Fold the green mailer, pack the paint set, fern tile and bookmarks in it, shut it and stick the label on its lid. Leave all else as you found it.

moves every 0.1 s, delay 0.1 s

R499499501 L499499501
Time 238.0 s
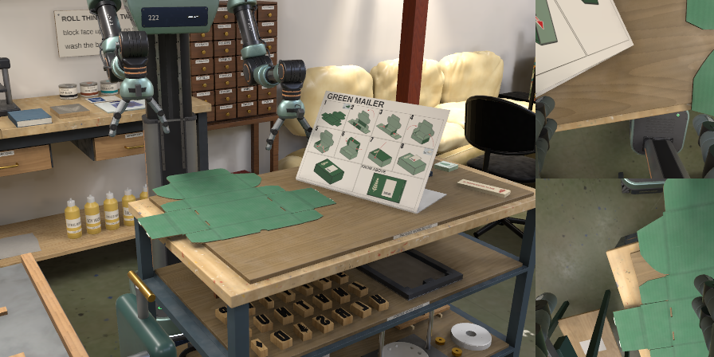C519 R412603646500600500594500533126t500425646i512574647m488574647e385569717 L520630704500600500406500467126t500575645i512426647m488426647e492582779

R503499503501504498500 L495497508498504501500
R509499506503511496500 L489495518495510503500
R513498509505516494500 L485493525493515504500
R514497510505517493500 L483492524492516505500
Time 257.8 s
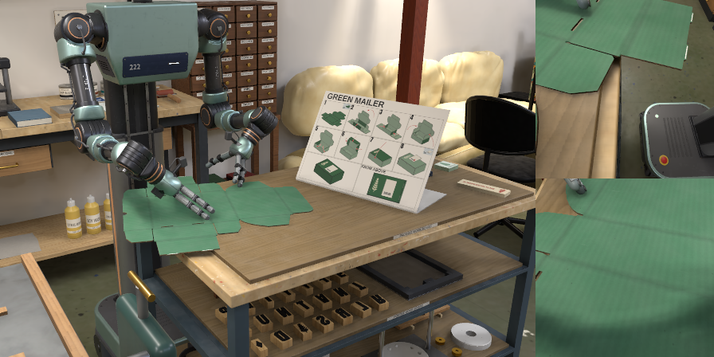C519 R450653631560570539555500416126t500398626i512601629m488604627e371616673 L464653688440571462448502585126t500602626i512398629m488398628e454622775

R485506508 L524506489
R483506510 L526506486
R481506512m500495504 L528506481
R480506515m500494504 L528506477
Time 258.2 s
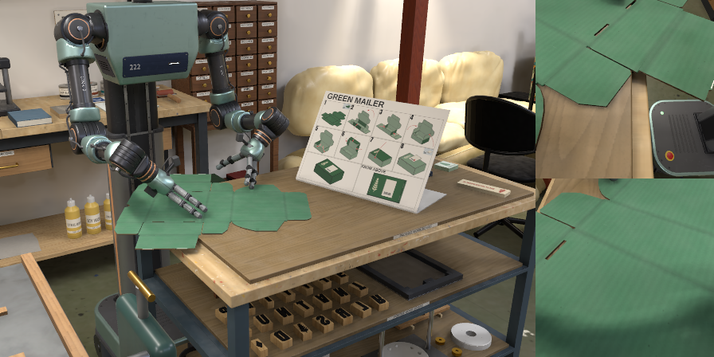C519 R444653633560571538554500416126t500398626i512601629m488605627e366617675 L474653683440571462447502585126t500602626i512398629m488398628e463622771

R480505518 L526506473
R479505520m500493505 L524506470
R480506522 L519506468
R481506524m500494504 L514506466
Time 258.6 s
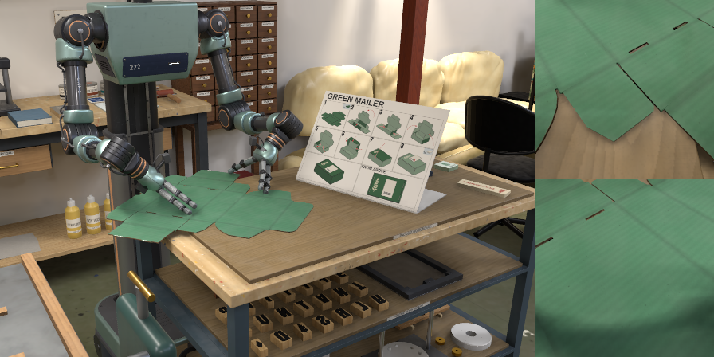C519 R437653640560571538554499416126t500398626i512601629m488603628e358620681 L484653672441571462447501585126t500602626i512398629m488397628e472619760

R483506524 L509506468
R485506524 L505506469
R487506523m500493505 L502506472
R490506521 L499506476
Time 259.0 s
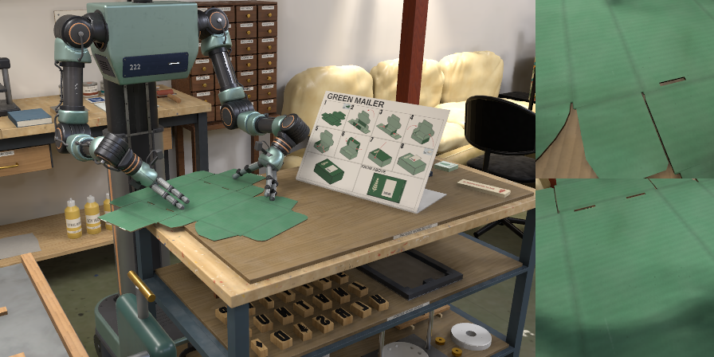C519 R431653649560571538554499416126t500398626i512601629m488603628e350621688 L488653659441571461446501584126t500602626i512398629m488397628e475615746

R492506518 L497506480
R493506517 L496506483m500502502
R494506515 L496506485
R495506513 L497506488m500503502
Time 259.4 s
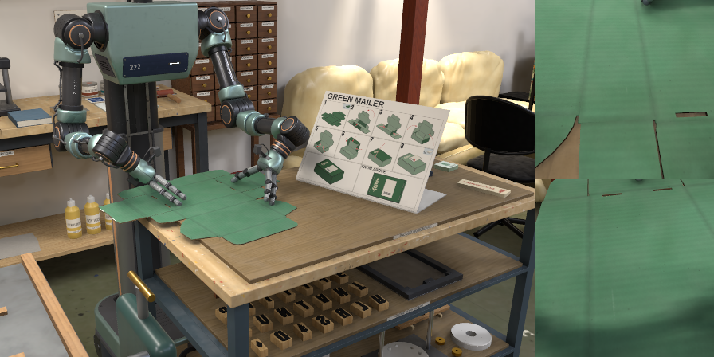C519 R428653655560571538554499416126t500398626i512601629m488603628e346622695 L487653651441571461446501584126t500602626i512398629m488396628e475612739

R496506509m500492505 L498506493
L498506497
Rm500492506
hold
L498507501
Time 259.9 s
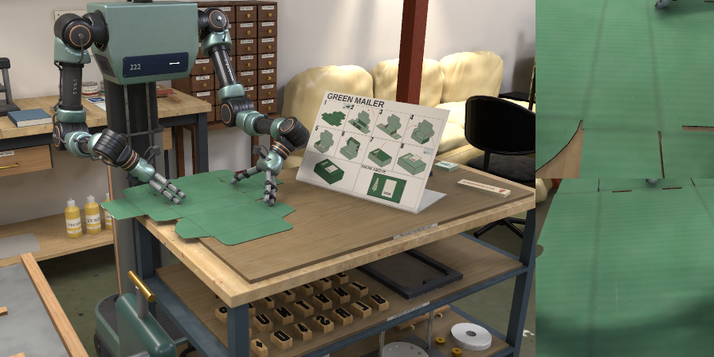C519 R428653657560571537554499416126t500398626i512601629m488603628e345622697 L487653649442571461445501584126t500602626i512398629m488398629e475611736

R499506501m500491506 L499507506
R500506500 L501507511
R501506499m500491506 L502506515m500501501
R502506499 L503506517
L502506513
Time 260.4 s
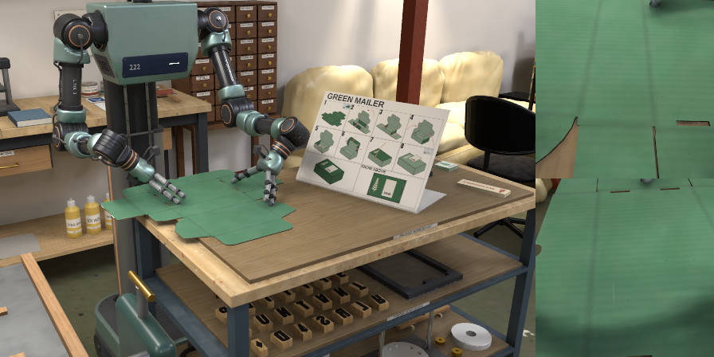C519 R428653656560571537554498416126t500398626i512601629m488601630e346622697 L487653651441571462447501585126t500602626i512398629m488396627e476612738

R501507501 L502506508
Rm500496503 Lm500505504
Lm500506505
Rm500497502 Lm500507505
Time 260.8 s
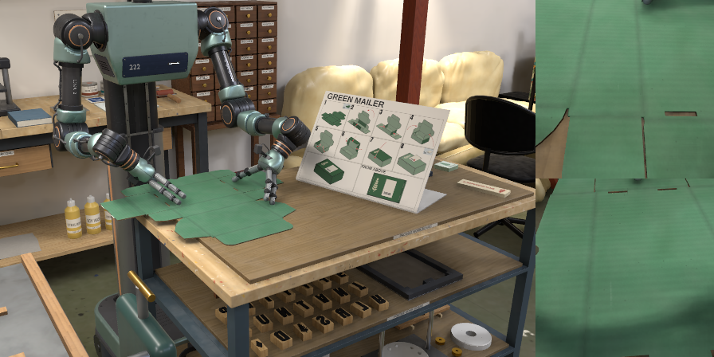C519 R428653656561571537553498415126t500398626i512601629m488600630e346622697 L487653654440571463448501585126t500602626i512398629m488395626e476612739

R501507501m500497502 L501506506
R502507501m500498502 L502506509
R502507500 L501506511m500507505
R502507500m500498502 L501506510
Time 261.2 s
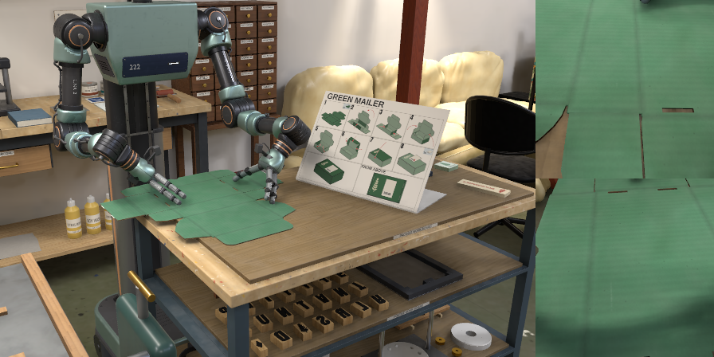C519 R429653656560571537553498415126t500398626i512601629m488601629e346622697 L488653655440571462447501585126t500602626i512398629m488397628e476613740

R502506500m500497502
L500506505
hold
Lm500507505
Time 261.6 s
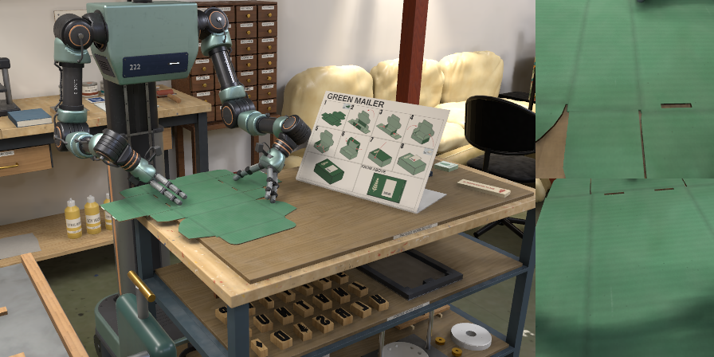C519 R429653655560571537553499415126t500398626i512601629m488602629e347622696 L488653656440571462447501585126t500602626i512398629m488397628e476613742

Rm500498502
R500501501e506496495 L500502504e501495499
R500493501e506487495 L500493504e501486499
R501483500m500498502e506480494 L499484503e501479499
R501476501e505477495 L499476502e501476498
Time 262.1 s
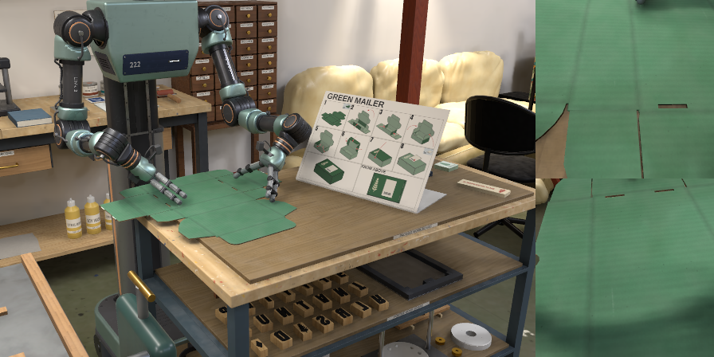C519 R429651655559571539553502415126t500398626i512601629m488601630e347620696 L488651657440571464447498585126t500602626i512398629m488401631e476611742

R499473502m500501499e502477497 L498473502m500497498e501476498
R498477503m500502498e502477499 L499476502m500495497e501476499
R499485501e502481500 L499485502m500495497e501480499
Lm500497498
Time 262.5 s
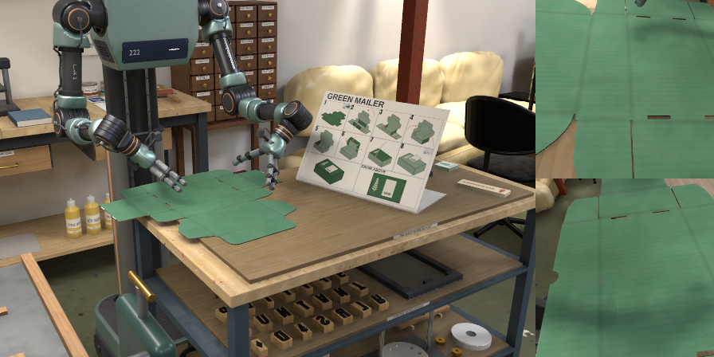C519 R429641656558571541554504416126t500398626i512601629m488601629e348610695 L488641657439571464446496584126t500602626i512398629m488399630e477602742

R500499500 Lm500499499
L500500500
hold
hold
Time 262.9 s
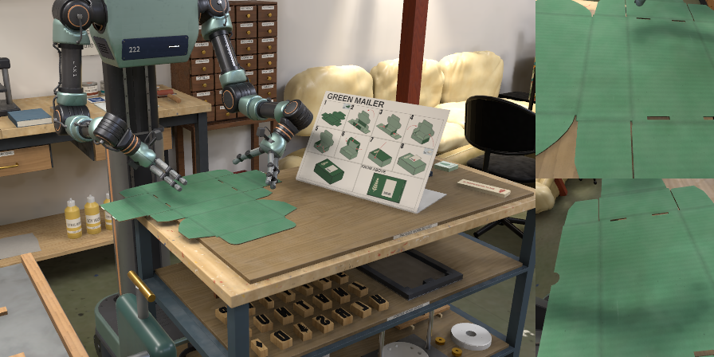C519 R429641655558570541554505416126t500398626i512601629m488602629e348608695 L488641657439571465446496584126t500602626i512398629m488398629e477599742

Lt500499500m500501500
Lt500494505i500506505m500506505
Lt500485512i500516511m500516511
Lt500478516i500523515m500522514
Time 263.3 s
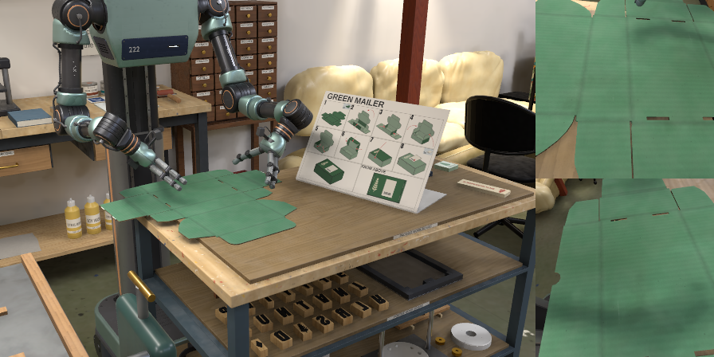C519 R429640655558570541554504416126t500398626i512601629m488602629e348608695 L488641657439571464446496584126t500599628i512401631m488401631e477599742

Lt500479515i500522513m500522513
hold
hold
hold
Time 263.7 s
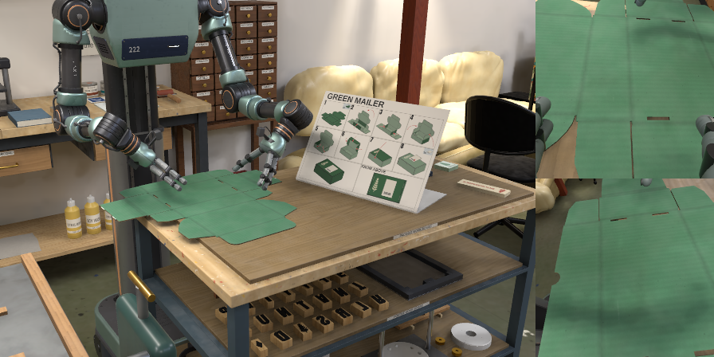C519 R429640655558570541554505416126t500398626i512601629m488602629e348608695 L488641657439571464446496584126t500577645i512424646m488424646e477599742

Lt500499500
Rt500501500
Rt500506506i500495505m500494505
Rt500515512i500485511m500484511
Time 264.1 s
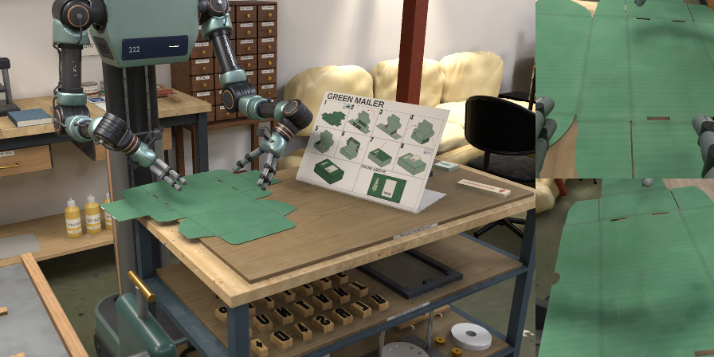C519 R429640655558570541554505416126t500399626i512602629m488602629e348608695 L488641657439571464446496584126t500575646i512426646m488426646e477599742

Rt500522516i500477515m500476515
Rt500521514i500478513m500478513
Ri500485508
hold
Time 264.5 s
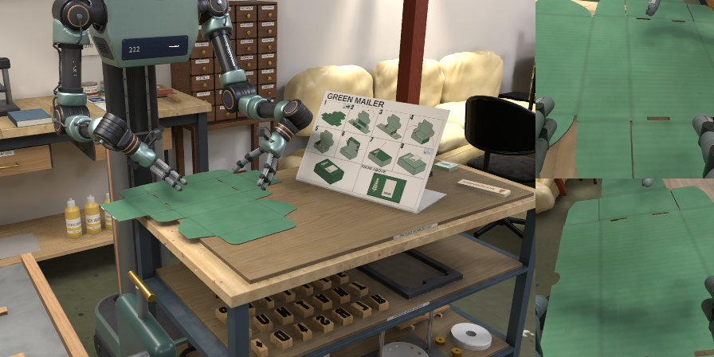C519 R429640655558570541554505416126t500421643i512579644m488578644e348608695 L488641657439571464446496584126t500575645i512426646m488426646e477599742

hold
hold
R489500509494499496500t500507500i500493500m500492500 Lt500493500i500507500m500507500
R478500517487499492500t500512500i500488500m500487500 Lt500488500i500512500m500512500
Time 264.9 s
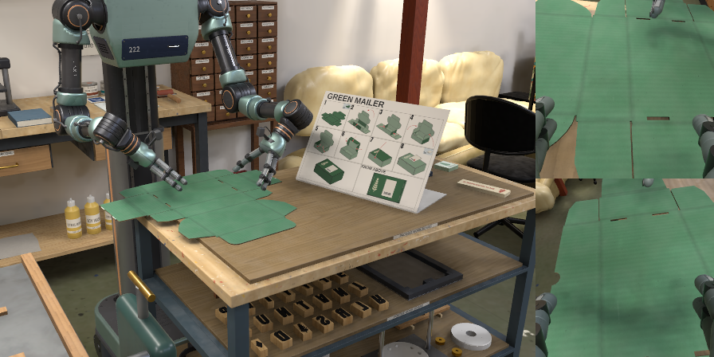C519 R429640655558570540554504416126t500425645i512574647m488574646e348608695 L488641657439571464446496584126t500574645i512426646m488426647e477599742

R471500522484498490500t500511500i500489500m500488500 Lt500489500i500512500m500512500
R471498522484498490500t500509500i500490500m500489500 Lt500491500i500511500m500511500
R473499521485498490500t500507500i500490500m500488500 Lt500493500i500511500m500511500
R474500520485498490500t500506500i500490500m500488500 Lt500494500i500511500m500511500
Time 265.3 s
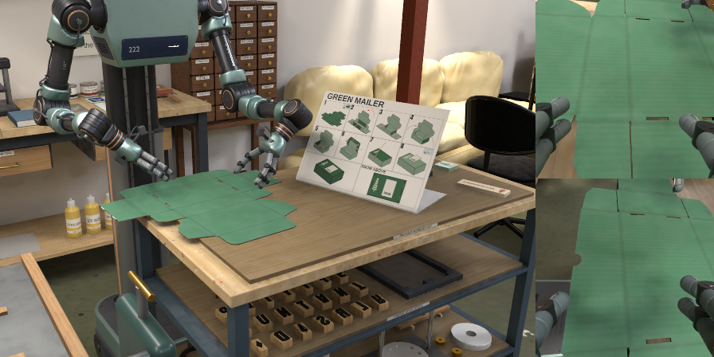C519 R418640664567569527555478419102t500439646i512559647m488558647e329604706 L488640657439571464446496584102t500561646i512442647m488442647e477599742

R474502519485498489500t500506500i500491500m500496500 Lt500495500i500504500m500504500
R476506517486498490500t500507500i500497500m500496500 Lt500494500i500505500m500504500
R486520507489499492500t500507500i500497500m500498500 Lt500495500i500500499m500500499
R496533498493500495500t500504501i500494500m500492500 L498499501499500500500t500495500i500508500m500508500
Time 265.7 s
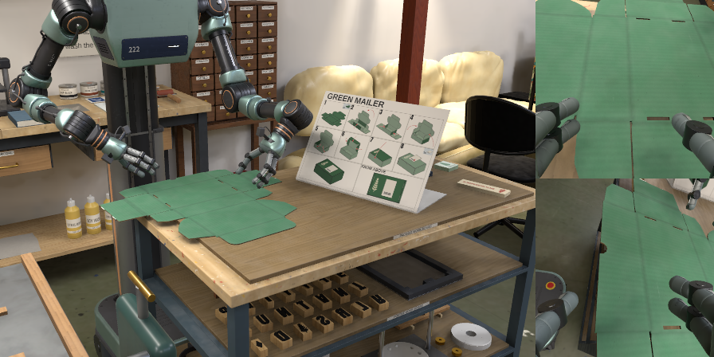C519 R408642670576563515552455428086t500447646i512550647m488549647e308592714 L488641657439571465446496584087t500553646i512450647m488449647e477599742

R502526495497500498500t500499500i500498500m500499500 L489501499495499504500t500500499i500502500m500502500
Rt500504500i500496500m500496500 L478503496491499508500t500500499i500503500m500503500
Rt500518498i500487499m500488499 L471504496489499511500t500486500i500510500m500510500
Rt500501500i500501500m500502500 L469503496488499511500t500498500i500499500m500499500
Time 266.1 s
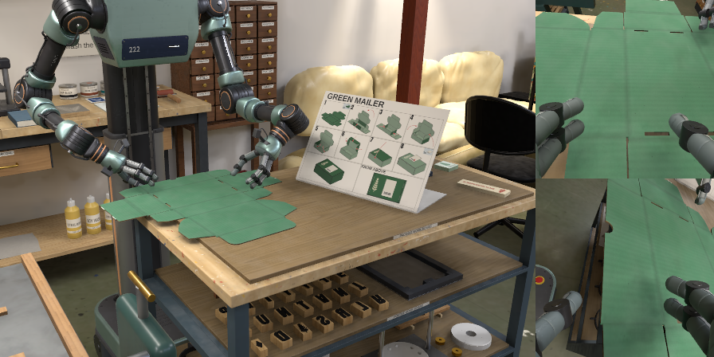C519 R409651668578561513551450430077t500451646i512546647m488545647e311593717 L482641656434563458446499584080t500551645i512454646m488454647e474601744

Rt500496500i500505500 L470504496488499511500t500501500
Rt500492500 L471504496488499511500
L471505496488498511500
L472505495488498510500
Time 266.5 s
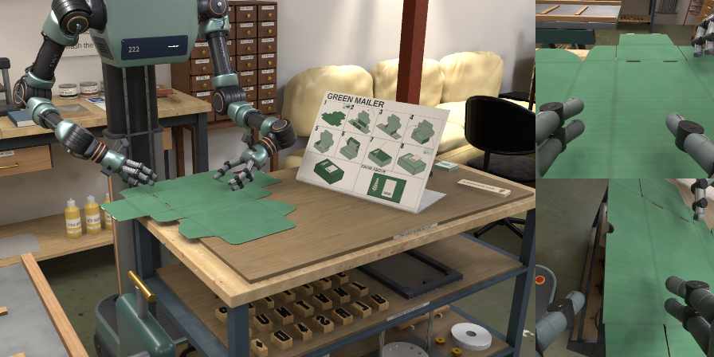C519 R408651669578562513551450430078t500452646i512547647m488547647e311593717 L469643653427544448444504583079t500549645i512453647m488453647e468604747

L475511496489499509500
L479516497491499507500
L488519499495499504500
L496518501498500502500
